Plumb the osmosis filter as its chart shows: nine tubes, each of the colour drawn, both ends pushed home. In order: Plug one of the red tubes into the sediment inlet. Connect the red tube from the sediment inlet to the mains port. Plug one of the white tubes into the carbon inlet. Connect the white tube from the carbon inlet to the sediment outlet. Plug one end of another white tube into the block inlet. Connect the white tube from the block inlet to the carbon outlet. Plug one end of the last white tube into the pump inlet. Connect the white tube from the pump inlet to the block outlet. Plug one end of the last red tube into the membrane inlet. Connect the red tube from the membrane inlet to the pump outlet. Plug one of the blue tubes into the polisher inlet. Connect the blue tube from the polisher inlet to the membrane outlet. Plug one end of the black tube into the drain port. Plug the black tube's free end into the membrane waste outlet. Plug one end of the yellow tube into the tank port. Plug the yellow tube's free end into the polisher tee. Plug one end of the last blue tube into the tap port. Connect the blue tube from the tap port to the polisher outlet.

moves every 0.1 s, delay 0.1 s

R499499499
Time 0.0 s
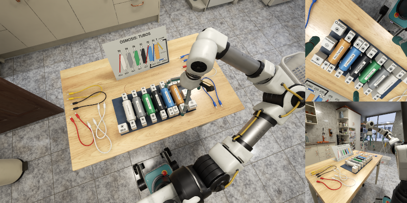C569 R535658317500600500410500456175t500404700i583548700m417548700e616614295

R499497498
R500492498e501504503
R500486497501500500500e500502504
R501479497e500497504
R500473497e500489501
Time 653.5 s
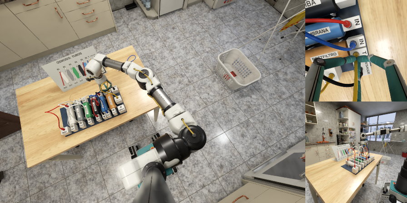C569 R406754376499600500536500593001t500493700i505505700m497505700e488666347

R501503500t500528488
R501493500
R501492500
hold
R502501499
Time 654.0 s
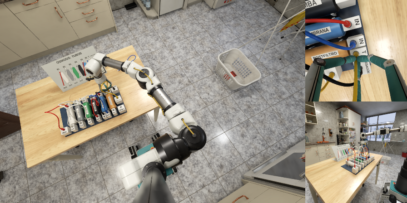C569 R407752375500600500535500593001t500492700i505504701m497505700e490664346

R501505499t500529487
R501504499
R501501499i466479481
R501500499t500521491i475484486m522484487
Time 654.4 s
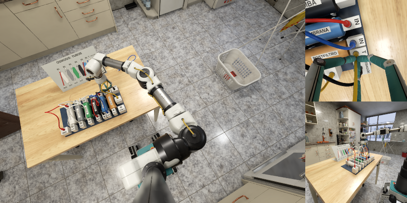C569 R407752375500600500536500593001t500492700i505504701m497505700e491664346

Rt500506497i492494495m505494496
R501500499t500495499i505501498m493501499
Rt500494500i507503499m491502500
Rt500494500i508504500m490502500
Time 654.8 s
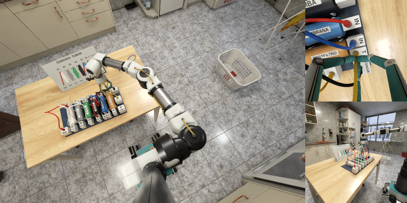C569 R407752375500600500536500593003t500491699i506504699m496506699e491664346

R500499498i504502501m492502501
Rt500499500
R500497498t500497500i502502500m491503500
R499490499t500492500i507505500m486506500
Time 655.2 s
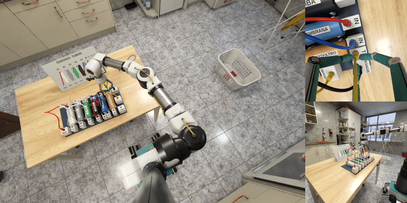C569 R408753375500600500536500593016t500485699i513507699m488507699e491664346

R498481501t500491500i508505500m484507500
R497471506500502500500m486506500
R497466510500504500500m491504500
R498465516500511500500m496502501
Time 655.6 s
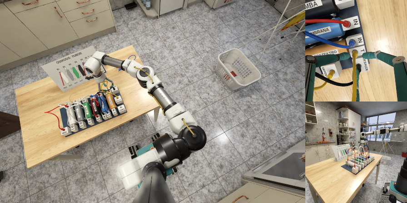C569 R407748376500600500536500593038t500476699i520512699m474514699e491662346

R501468521500519500500m504499501
R507474524501530500500m508497500
R513480524501538500500m508497500
R518487522500543500500
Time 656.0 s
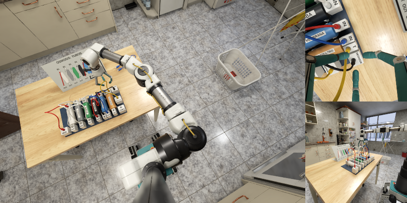C569 R407737382500600500553500585039t500476699i521512699m474514700e489657345

R520491520500546500500
R522494517500547500500
R522496516500548500500
R524497515500548500500
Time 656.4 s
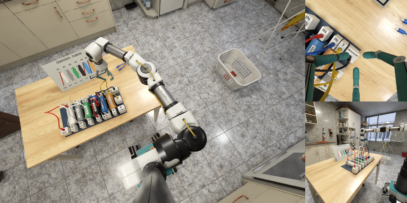C569 R413734390500600500588500548036t500476699i521512699m478512700e493655348

R524499515500549499500
R523501514500549499500
R523503514500549499500
R523505514500548500500
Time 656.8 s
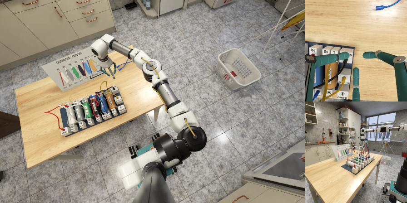C569 R422734396500600500599500486036t500476699i521512699m478512700e500655352

R523505514500547500500e516500506
R521505512500544500500
R519504511501539500500
R514503507500530500500
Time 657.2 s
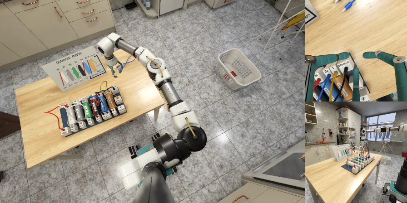C569 R429736400500600500582500442036t500476699i521512699m478512700e505655353

R510502505500521500500
hold
R502499500500505499500
hold
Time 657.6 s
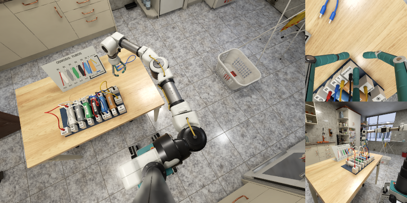C569 R433737403499600500561500421036t500476699i521512699m478512700e508655354

hold
R500499498
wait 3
R500499498
hold
hold
R501499498
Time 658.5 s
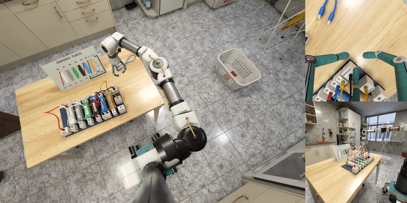C569 R433737403500600499561499421036t500476699i521512699m478512700e507655354

R502499499 B500500501
R504499499501501500500 B500500503
R505499500 B500500505
R507498501500502500500 B500499506
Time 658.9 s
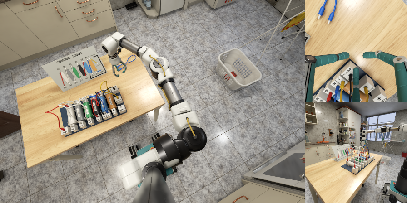C569 R434737403500600500561500420036t500476699i521512699m478512700e508655354

R510498502500502500500 B501499507
R512498502500502500500 B501499509
R514499503500503500500 B501499510
R516499503500503500500 B501499512
